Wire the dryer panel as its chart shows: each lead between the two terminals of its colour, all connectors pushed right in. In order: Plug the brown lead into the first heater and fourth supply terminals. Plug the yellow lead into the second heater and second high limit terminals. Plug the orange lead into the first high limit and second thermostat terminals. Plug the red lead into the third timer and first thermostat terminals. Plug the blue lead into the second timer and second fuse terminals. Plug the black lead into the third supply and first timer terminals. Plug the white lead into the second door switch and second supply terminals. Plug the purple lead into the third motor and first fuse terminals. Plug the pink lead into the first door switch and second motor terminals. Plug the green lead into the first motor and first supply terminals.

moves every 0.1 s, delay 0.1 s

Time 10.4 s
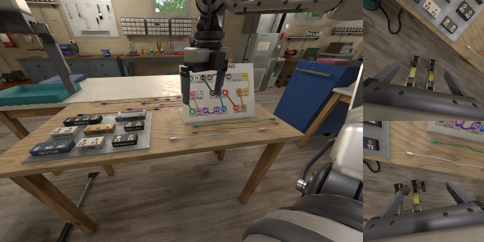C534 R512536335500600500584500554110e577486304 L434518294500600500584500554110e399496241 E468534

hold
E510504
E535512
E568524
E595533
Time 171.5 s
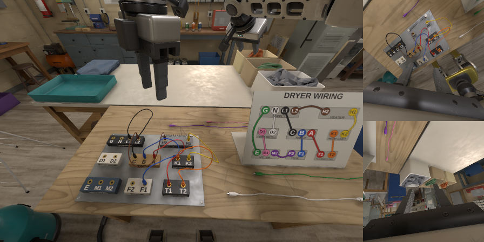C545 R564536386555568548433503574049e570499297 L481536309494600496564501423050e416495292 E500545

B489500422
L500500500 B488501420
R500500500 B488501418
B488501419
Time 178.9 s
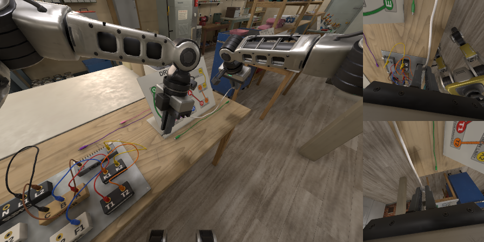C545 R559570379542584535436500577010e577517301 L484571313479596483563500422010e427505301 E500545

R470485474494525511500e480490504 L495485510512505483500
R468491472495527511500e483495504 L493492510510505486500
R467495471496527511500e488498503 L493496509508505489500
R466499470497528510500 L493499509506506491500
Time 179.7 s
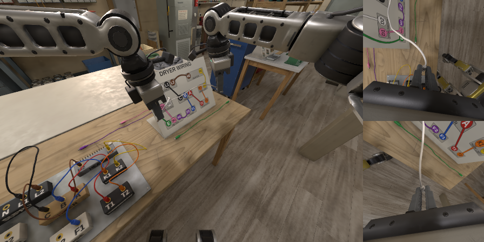C545 R532562356523597499506500600010e568514303 L479564320518598511551500414010e401507290 E500545

R465501471503528510500e507499498 L493501509505506491500
R464502471504528509500e506498498 L493501509504506491500
R464501471504529509500e506498498 L492501509504505491500
R464501471505529509500 L493501509504505491500
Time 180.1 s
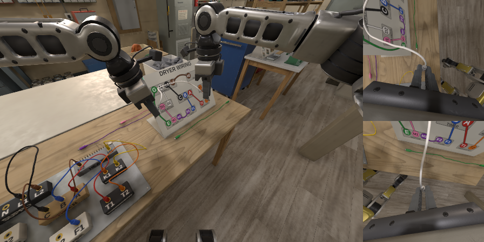C545 R517563343508600496546499589010e571513302 L476564324532594515543500410010e393512286 E500545

R464501471506529508500 L493501508504505491500
R463501471507529507500 L493500509503506491500
R463500471508528506500 L492500509503506491500
R463500472508528505500 L492501509503505491500
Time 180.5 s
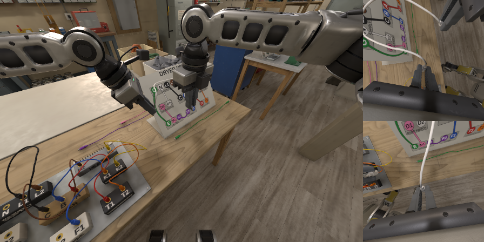C545 R502563330497600504579500562010e571512302 L472564328545588517536500407010e386517281 E500545

R463501472508529505500e475486501 L493501509503505491500
R464501473509528504500e468481499 L493501509503505491500
R465501474509527502500e462482498 L494501508503505492500
R469501477508524501500e461486497 L494500507502505492500
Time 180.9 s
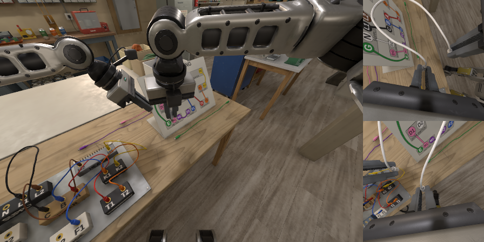C545 R486563318495598519597500525010e560506302 L469565332557580517528500404010e382523277 E500545

R475501481507520501500e465490496 L495500506502504493500
R486500489504512501500 L497500504501502496500
hold
hold
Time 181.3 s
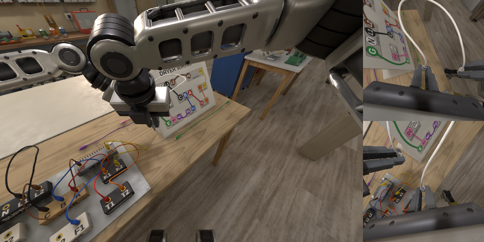C545 R476564310501596529600500497010e547502301 L467565334566574515523500403010e380526275 E500545

hold
R499500500
hold
hold
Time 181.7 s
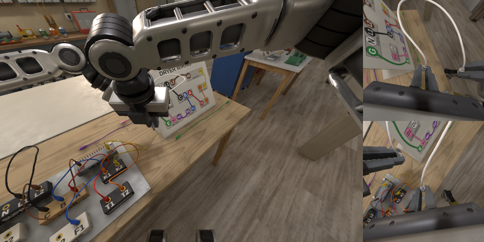C545 R476564310501596529600500497010e546502301 L467565334565574515523500403010e380526275 E500545

hold
hold
B500500505
B499500513
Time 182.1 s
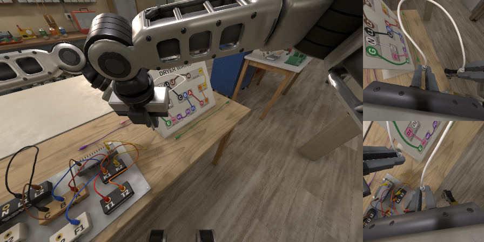C545 R475564310501596529600500497010e546502301 L467565334565574515523500403010e380526275 E500545

B498500523
B498500532
B498500541
R499500500 L499501500 B497500550
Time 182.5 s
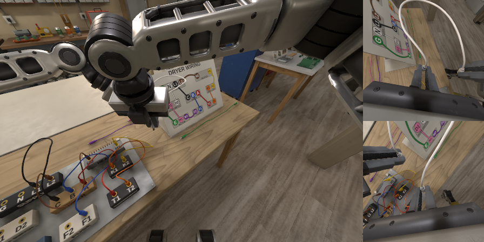C545 R475564310501596529600500497010e547502300 L467565334565574515523500403010e381526277 E500545

B496500557
B496500564
B496499569
B496499574
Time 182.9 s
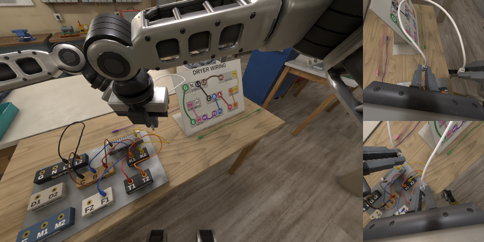C545 R475564310501596529600500497010e548502300 L467565334565574515523500403010e381526278 E500545

B495500578
L499499500 B495500581
B495500583
B495499583
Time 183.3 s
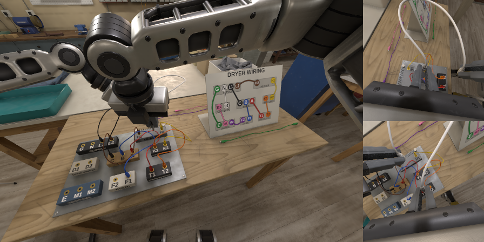C545 R475564310501596529600500497010e549502299 L467565334566574515523500403010e382526278 E500545

B495499582
L500500499 B495500580
B495500577
B495500573
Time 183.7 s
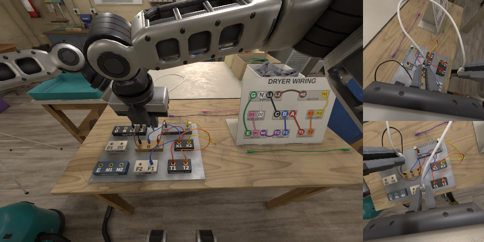C545 R475564310501596529600500497010e548502300 L467565334565574515523500403010e382526278 E500545

L501500500 B496500568
B496500562
B497500555
B497500547
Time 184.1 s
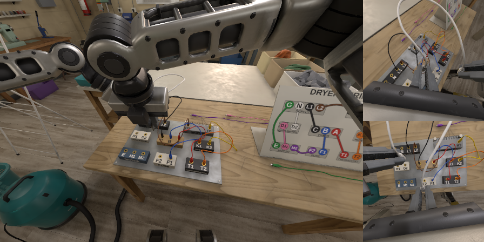C545 R475564310501596529600500497010e548502300 L467565334566574515523500403010e381526277 E500545

B498500539
L501500501 B498499530
B499499520
R501500500 B499500511
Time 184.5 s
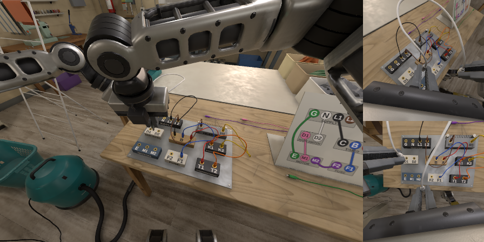C545 R475564310501596529600500497010e547502300 L467565334566574515523500403010e380526276 E500545

R501500500 L501500500
hold
L501500500
hold
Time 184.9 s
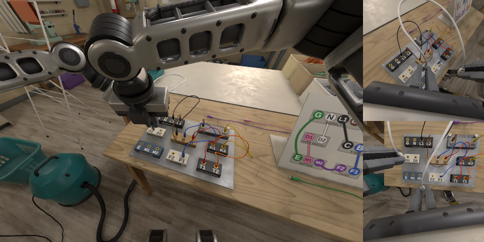C545 R475564310501596529600500497010e546502301 L467565334565574515523500403010e380526275 E500545

hold
hold
R497503519502500500500 L504503519
R494506538504500500500 L508506538
R493511552505500500500 L511510552
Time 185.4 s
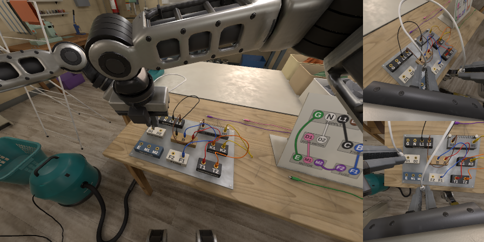C545 R475564313501595530600500497010e546502301 L468565337565574516523500403010e382527277 E500545

R492513556507500500500 L511512556e536507536
R492517557509500500500 L511516557e541508535
R492523554511500500500 L511522554501500500500e544512531
R494536540515500499500 L508535539e536517523
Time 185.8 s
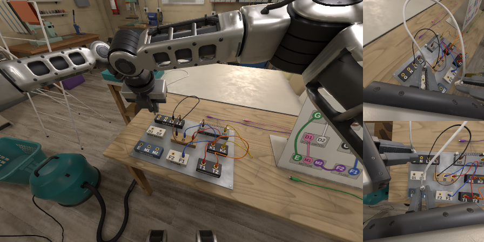C545 R472570336501592538600500496010e541509303 L472570360566574514522499402010e397530292 E500545

R496546524519500499500e485518501 L505545523
R498550509517500500500 L501550510
R499549502513500500500 L500549504
R500545499508500500500 L500544501
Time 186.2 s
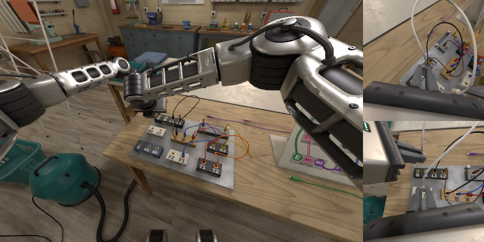C545 R470587348503581558600500496010e535517303 L475587371566574514522500402010e409538298 E500545

R500536499506500500500e494529501 L500536500
R500527500504500500500e498526501 L499526500
R500520500 L500519500500501500500
R500510500501500500500e502512500 L500510500
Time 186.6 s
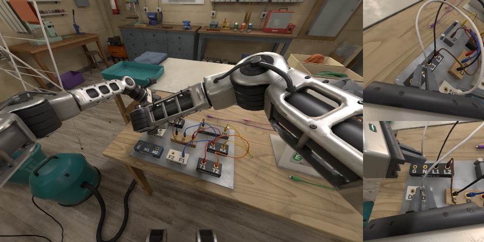C545 R470603348503575566600500495010e532529304 L475603372566574515522500402010e412547298 E500545

R500504499 L500504499
hold
hold
hold
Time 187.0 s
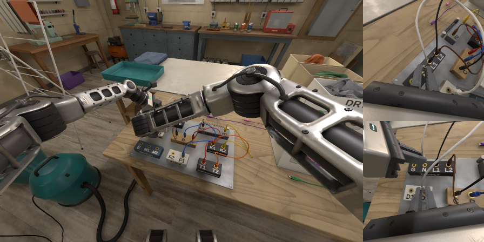C545 R470606348503574567600500495010e532532304 L475606371566574514521500402010e413548298 E500545

hold
hold
R500504500 L500504500
R500508500 L500508500
R499510500 L500510500
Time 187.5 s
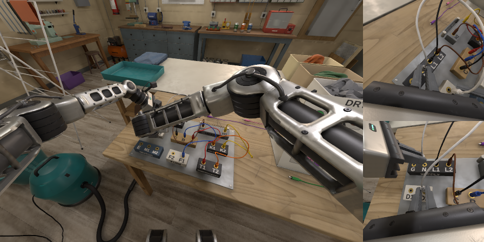C545 R470607348503575567600500495010e532533304 L475607371566574514521500402010e413549298 E500545

R500509501e500510499 L500509501
R500509500e502513499 L500509500
R500510500e502514499 L500511499
R500512500 L500513500
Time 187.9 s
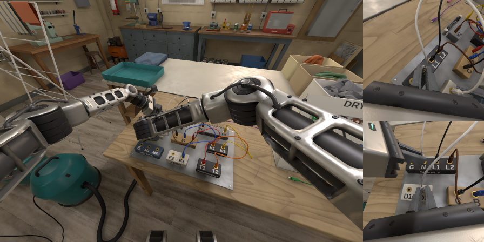C545 R470611348503574567600500495010e532538304 L474611372566574515521500402010e415551299 E500545

R500513500 L500514500
L500513500
hold
hold
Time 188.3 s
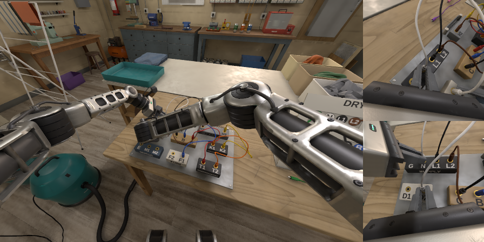C545 R470613349503573568600500495010e532540304 L475612372567573515521500402010e416553299 E500545

hold
R500504500 L499506500
R500501500498500500516 L499501500499500502516
hold
R500499500 L500499500
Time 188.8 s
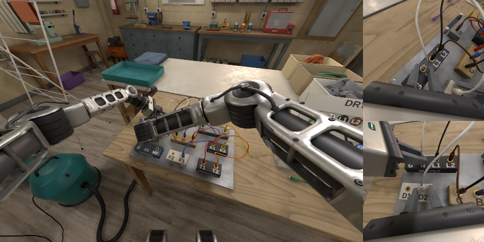C545 R470613348503574567600500495026e532540303 L474612371566574514521500402027e415552298 E500545

hold
R500496500 L500496500
R500479498 L497480500
R500459494 L494459499
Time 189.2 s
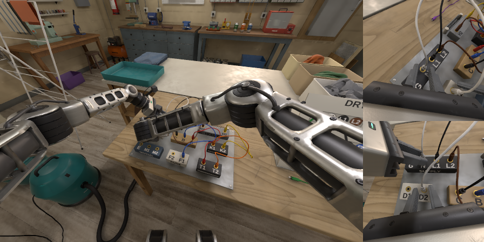C545 R470611348503574567600500495026e532539303 L475611371566574514521500402026e415552298 E500545

R500444491e510464504 L492443499e479468499
R499437492e509459502 L492437498e482465500
R500434493e509460499 L493435499499500500500e487466498
R502436495498498500500e513464498 L495437498499501501505e493469499
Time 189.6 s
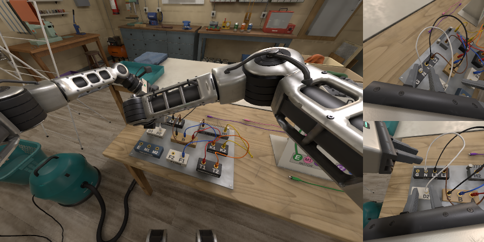C545 R470586344503574567600500496026e536526305 L471586371565574514521500402026e407540298 E500545

R515448499493490500500e534471500 L498449496499504504500e501472502
R529463502488481499500 L502463493499507507505
R537478504486476499500 L505479492498509509500
R538489505485475498500 L505489492498509510503
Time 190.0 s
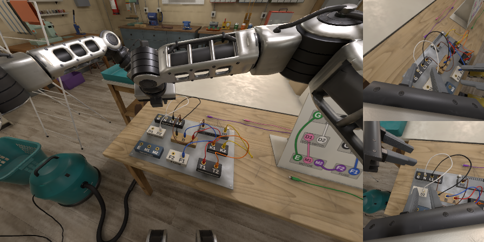C545 R478566344492582557599500514026e550513305 L471566369561579509515500401037e407528298 E500545

R538495505485474496500 L503496492499509510500
R538498505485474494500 L504498492499510510504
R538499505486474492500 L505499491499510510500
R538500506487474491500 L504499491500509511503
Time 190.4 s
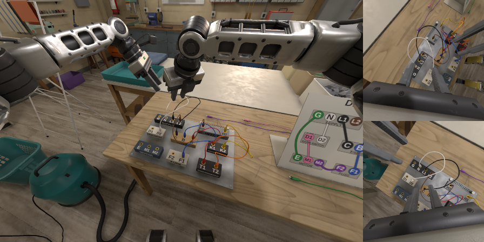C545 R494564346480593532587501550026e571515302 L473564365549587500501499400044e413523301 E500545

R538500506488474490500 L504500491501509511500
R538499505488473489500 L504500492501510510500
R538499506489473488500e496497501 L505500492501510510500
R538499506491474487500e494494501 L504499492501509510500
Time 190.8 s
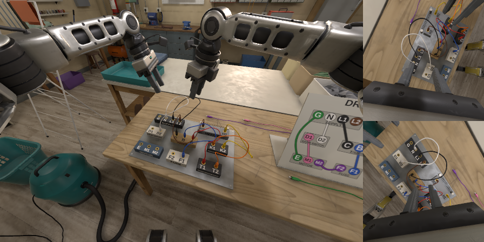C545 R511563348486599508561502579026e576517301 L474564362535594495487499401047e419519302 E500545

R538499506493474486500 L505499491501509510500
R537499507494474485500 L504499491502510510503
R536499507496474485500 L505499491503510510500
R536499507497473484500 L504500492503509510500e510488500
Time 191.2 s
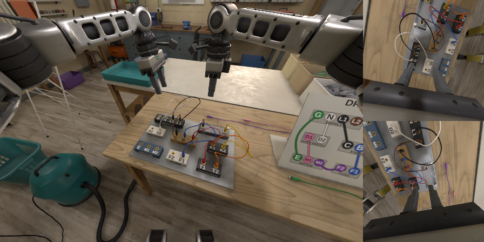C545 R527563351506600496528502596026e573515302 L476563358519598493473499404050e424516303 E500545

R537499507499473484500 L505499492503509509500e508490499
R536498507500474484500 L505499491503509509500e508492500
R535498507501475485500 L505499491504509509500
R533499506502475486500 L505499492504509509500
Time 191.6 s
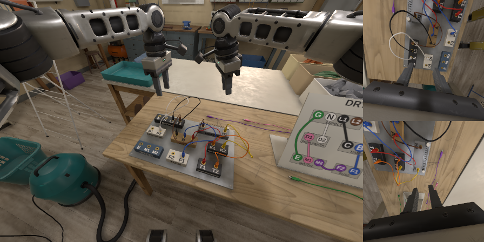C545 R542562354530596502489502599026e575513301 L479563354505600497461499408050e427512303 E500545

R530499505503478487500 L504499493503508508500
R524499504504482490500e517493491 L504499494503507506500
R513500503502490494500 L502500497502504503500
R505500501
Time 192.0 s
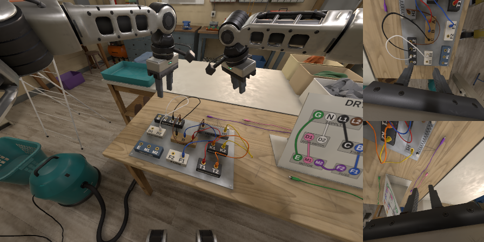C545 R554562356542589517461502592026e582511298 L480563352494600502451499413050e430509303 E500545

hold
R500500500500500500500 L500500500
B500500498
B501500489
